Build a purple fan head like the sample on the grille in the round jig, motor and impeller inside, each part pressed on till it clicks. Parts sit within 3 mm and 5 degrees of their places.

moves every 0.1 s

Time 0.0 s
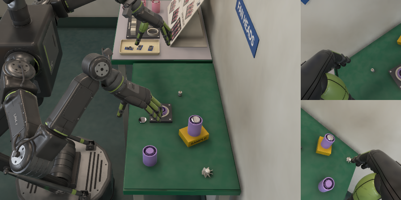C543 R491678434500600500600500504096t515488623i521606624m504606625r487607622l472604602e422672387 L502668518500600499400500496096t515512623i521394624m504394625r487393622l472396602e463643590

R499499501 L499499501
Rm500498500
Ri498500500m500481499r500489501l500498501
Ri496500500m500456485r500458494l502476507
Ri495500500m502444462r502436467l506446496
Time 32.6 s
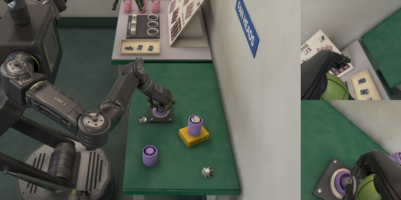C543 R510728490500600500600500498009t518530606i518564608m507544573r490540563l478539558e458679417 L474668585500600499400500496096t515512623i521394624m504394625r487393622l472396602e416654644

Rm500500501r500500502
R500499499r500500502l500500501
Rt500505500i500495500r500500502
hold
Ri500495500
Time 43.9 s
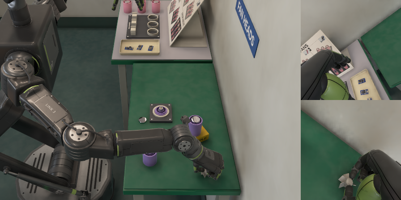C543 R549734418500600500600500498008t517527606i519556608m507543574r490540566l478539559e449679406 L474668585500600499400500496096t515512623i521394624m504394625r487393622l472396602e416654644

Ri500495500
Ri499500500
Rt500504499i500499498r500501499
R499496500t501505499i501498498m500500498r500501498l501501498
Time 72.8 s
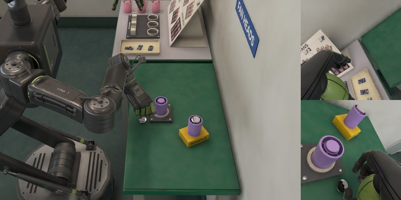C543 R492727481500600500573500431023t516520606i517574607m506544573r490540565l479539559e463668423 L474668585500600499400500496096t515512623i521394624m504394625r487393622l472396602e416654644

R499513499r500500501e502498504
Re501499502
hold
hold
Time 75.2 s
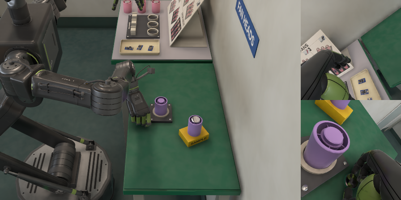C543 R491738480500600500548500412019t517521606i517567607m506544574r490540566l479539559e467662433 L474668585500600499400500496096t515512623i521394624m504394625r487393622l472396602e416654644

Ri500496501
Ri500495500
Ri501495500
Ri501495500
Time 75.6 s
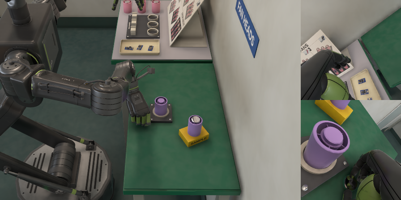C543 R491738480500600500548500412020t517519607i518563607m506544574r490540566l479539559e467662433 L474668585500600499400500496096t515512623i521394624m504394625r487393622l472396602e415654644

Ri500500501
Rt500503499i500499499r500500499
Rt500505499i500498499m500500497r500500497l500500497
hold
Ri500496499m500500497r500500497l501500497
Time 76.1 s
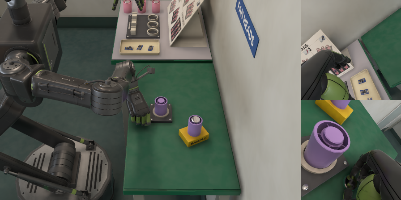C543 R491738480500600500548500412017t517521606i518563607m506544572r490540564l478539557e467662433 L474668586500600499400500496096t515512623i521394624m504394625r487393622l472396602e415654644

Rm500500497r500500497l501501498
Rm500500497l501501498
R499499498m500500497r500500497l500500498
R500491499m500500497r500500497l500500498
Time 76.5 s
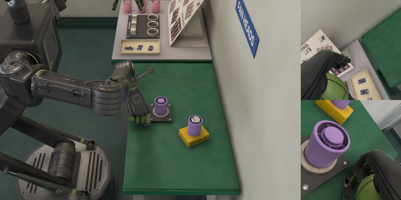C543 R491738480500600500548500412017t517522607i518563608m506544568r490540561l479540555e467662433 L474668586500600499400500496096t515512623i521394624m504394625r487393622l472396602e416654644

R500482499e499484499
R500477499m500500497r500501498l500501498e499475503
R499477499
R499476500
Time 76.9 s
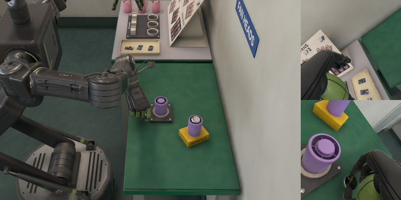C543 R491729480500600500548500412017t517522607i518563608m506544565r490541558l479541552e467654433 L474668586500600499400500496096t515512623i521394624m504394625r487393622l472396602e415654644

R499477499i501495498r499502499e497481501
R500477499e496475502
R500476500e495477500
R502475500500496500500
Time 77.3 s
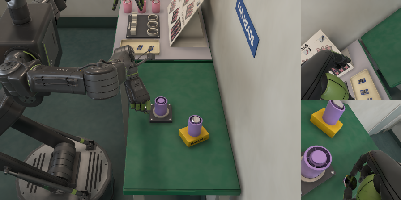C543 R491720480500600500548500412017t517522607i518563608m506544564r490542557l478541552e465645433 L474668585500600499400500496096t515512623i521394624m504394625r487393622l472396602e415654644

R505476501500491500500
R508481503500487500500
R510488504500484500500
R511492504500483500500
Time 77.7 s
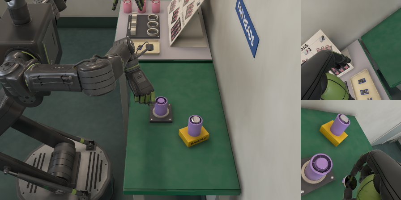C543 R495712482499600500563500422017t517522607i518563608m506544564r490542557l478541552e463640431 L474668585500600499400500496096t515512623i521394624m504394625r487393622l472396602e416654644

R510495504500483500500
R511498504501482500500
R511499504501482500500
R511500504500482499500
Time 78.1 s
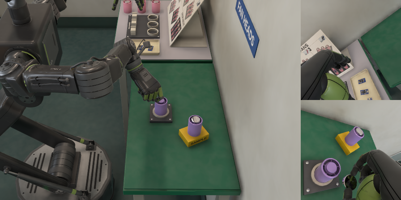C543 R500711484499600500581501442017t517522607i518563608m506544564r490542557l478541552e461640427 L474668585500600499400500496096t515512623i521394624m504394625r487393622l472396602e416654644

R511500504500482499500e498507491
R511500504501482500500
R511500504501483500500
R511500504501483499500
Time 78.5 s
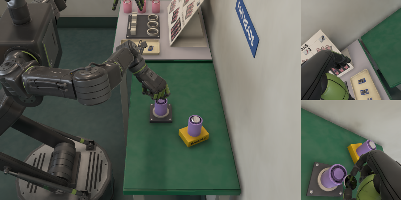C543 R505711486499600500594501465017t517522607i518563608m506544564r490542557l478541552e460643424 L474668585500600499400500496096t515512623i521394624m504394625r487393622l472396602e415654644

R510499505500482499500
R510499504500483500500
R510501504501484500500
R507505503501488500500
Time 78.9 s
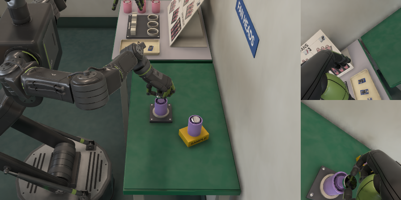C543 R510712489499600499599501490017t517522607i518563608m506544564r490542557l478541552e459644421 L474668585500600499400500496096t515512623i521394624m504394625r487393622l472396602e415654644

R505508501500492500500
R502506500500496499500
hold
hold
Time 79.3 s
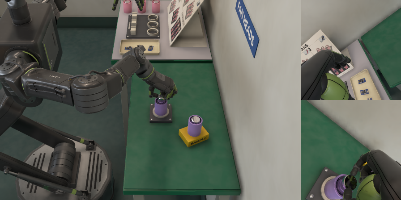C543 R511714489500600500600500498017t517522607i518563608m506544564r490542557l478541552e459646420 L474668585500600499400500496096t515512623i521394624m504394625r487393622l472396602e415654644

hold
R498502499500500503500
R498506500500499506500
R498508500500499505500
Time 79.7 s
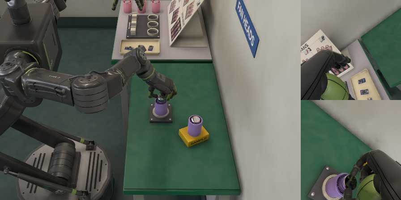C543 R511716489495600499600505498017t517522607i518563608m506544564r490542557l478541552e459646420 L474668585501600499400500496096t515512623i521394624m504394625r487393622l472396602e415654644

R499508500
R499506499
R499504499
hold
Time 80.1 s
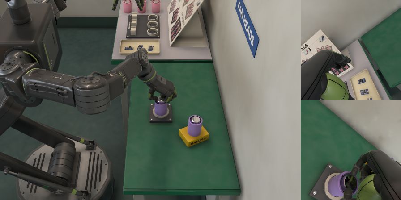C543 R511718489494600499600506498017t517522607i518563608m506544564r490542557l478541552e460648421 L474668585500600499400500496096t515512623i521394624m504394625r487393622l472396602e415654644

hold
hold
Ri500496498
Rt500501500i500499500
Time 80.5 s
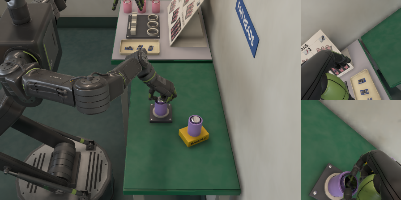C543 R511718489494600499600506498017t517522607i518563608m506544564r490542557l478541552e460648421 L474668585500600499400500496096t515512623i521394624m504394625r487393622l472396602e415654644

Rt500499500i500501500
Rt500496500i500503500
Rt499494500i500506500
Rt499494500i499513500m500499504r500500503l500499503
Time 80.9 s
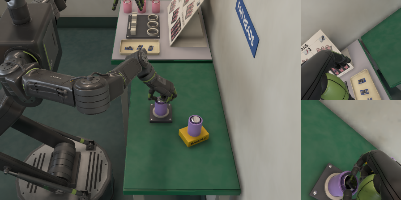C543 R511719489494600499600506498021t517518607i518565607m506544564r490542557l478541552e460648421 L474668585500600499400500496096t515512623i521394624m504394625r487393622l472396602e415654644

Rt499500500i498514501m500500506r500500504
Rt501503499i498512500m500500506r500500504
R499499499t500503499i498508500m500500506r500498505l501498503
R499493499500500497500i499504501m500500504l501498503
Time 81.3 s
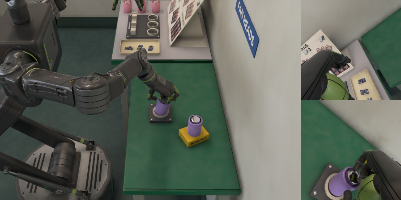C543 R511719489494600499600506498028t516518607i516578607m506544570r490542561l478540555e460648421 L474668585500600499400500496096t515512623i521394624m504394625r487393622l472396602e415654644

R498487499501500494500i499501501m500500503r500498503
R498488499501500495500i500496501r500500502l500500502
Ri501494500
Rr500500501
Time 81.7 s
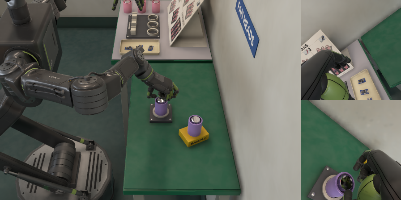C543 R510715489500600500600500498027t516519606i516578608m506543574r490540565l478538558e459647419 L474668585500600499400500496096t515512623i521394624m504394625r487393622l472396602e415654644

Rl501501501
Ri500499500
hold
Rt501511500i501488500
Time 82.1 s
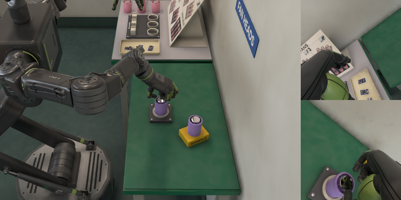C543 R510715489499600500600501498025t516519606i516575608m506543574r490540566l479539559e459647419 L474668585500600499400500496096t515512623i521394624m504394625r487393622l472396602e415654644

hold
Ri501488500
Rt501504500i501495500
Rt501504500i501497500
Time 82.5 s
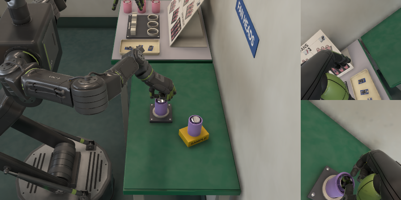C543 R510715489499600500600501498008t517530606i518562608m506543574r490540566l479539559e459647419 L474668585500600499400500496096t515512623i521394624m504394625r487393622l472396602e415654644

Rt500496499i501497498
Rt500506496i502488494m500500498r500500498l500500498
Rt500502500i499500500m500500501r500500501l500500501
Rt500502501m500500501r500500501l500500501
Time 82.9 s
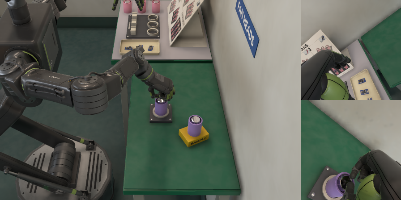C543 R510715489499600500600501498001t517534605i519557606m506543574r490540566l479539559e459647419 L474668585500600499400500496096t515512623i521394624m504394625r487393622l472396602e415654644

Rt500500502i499504503m500500501r500500501l500500501
R499502500i500502501
R498506500
R498509500
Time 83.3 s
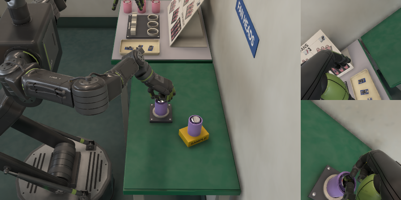C543 R510717490499600500600501498003t517533606i518560608m506543574r490540566l479539560e459647420 L474668585500600499400500496096t515512623i521394624m504394625r487393622l472396602e415654644

R498510499
R499510499
R499513499i499501501
R499516499i499501502
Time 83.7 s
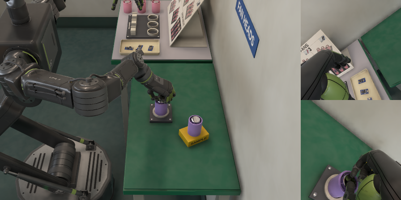C543 R510718490501600501600499498002t517534604i518560606m506543574r490540566l479539560e459649420 L473668585501600499400501496096t515512623i521394624m504394625r487393622l472396602e415654644

R499520498499501501500t501498503e503505503
R499521498t501501501i500500501
R499521498499500502500t501505500i500496500m500500497r500500497l500500498
R499517498t502509498i501491498l501500497
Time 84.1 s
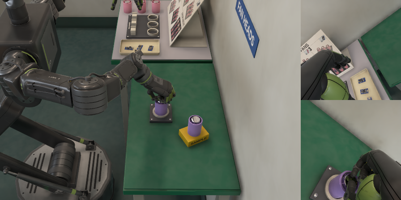C543 R510719490502600501600498498000t517537602i519559604m506543573r490540565l478539559e460649420 L473668586501600499400501496096t515512623i521394624m504394625r487393622l472396602e416654644

R499510497t502512497i502488497m500500497r500500497
R498503497t502510498i501490497m500500497r500500497l501501497
R497495498t501504500i501495500m500500497r500500497
R496493498t500500501i500497501m500500497l501500498
